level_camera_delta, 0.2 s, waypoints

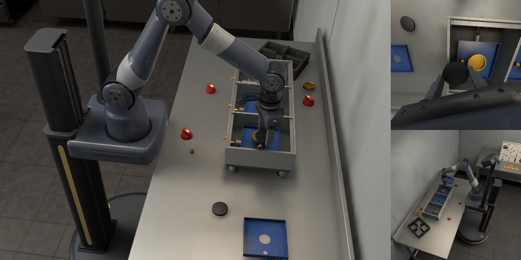R 218 924 993, 0 100 0, -21 0 98, 59. Base. Camera 1095, 0 67 74, 100 0 0

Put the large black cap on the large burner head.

R501510545500486500490
